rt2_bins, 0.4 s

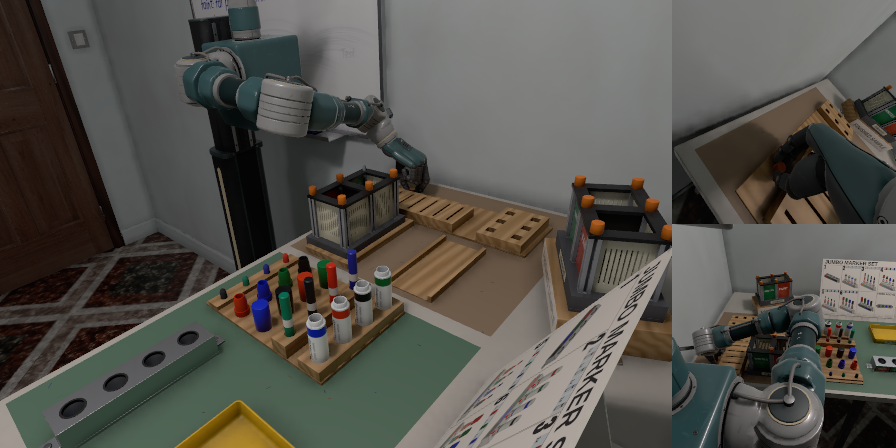R 437 161 24, 0 0 -100, 94 35 0, 9, tips 15 36 124, 24 59 126, 6 59 125, -10 40 64, -21 39 58. Base. Camera 1055 -723 490, -64 62 -46, 72 69 -8

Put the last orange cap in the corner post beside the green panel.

0 128 127 154 128 128 128 255 128 128 128 128 127 128 128 128 128 128 128 125 129 129 125 128 128 128
